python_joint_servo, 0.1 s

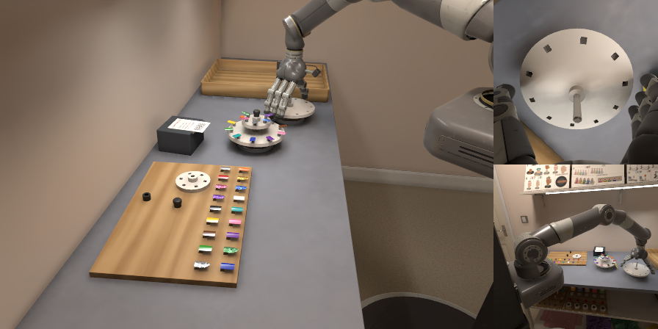R joints 12 70 -2 52 -16 68 -133, 775 -159 55, 0 0 -100, -19 98 0, 152, tips 0 -110 164, 30 108 166, 0 110 165, -30 108 166. Torso joints 777. Base. Camera -113 880 580, 63 -59 -50, -67 -74 2
arm.servo_j([0.203, 1.226, -0.039, 0.903, -0.278, 1.186, -2.326])
arm.gripper.move(0.152)
arm.move_thumb(0.000, -0.110, 0.164)
arm.move_index(0.030, 0.108, 0.166)
arm.move_middle(0.000, 0.110, 0.165)
arm.move_ring(-0.030, 0.108, 0.166)
torso.move(0.777)
base.move(0.000, 0.000, 0.000)

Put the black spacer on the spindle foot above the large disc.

arm.servo_j([0.201, 1.224, -0.039, 0.904, -0.278, 1.187, -2.325])
arm.move_thumb(0.000, -0.114, 0.162)
arm.move_index(0.030, 0.112, 0.164)
arm.move_middle(0.000, 0.111, 0.164)
arm.move_ring(-0.030, 0.111, 0.164)
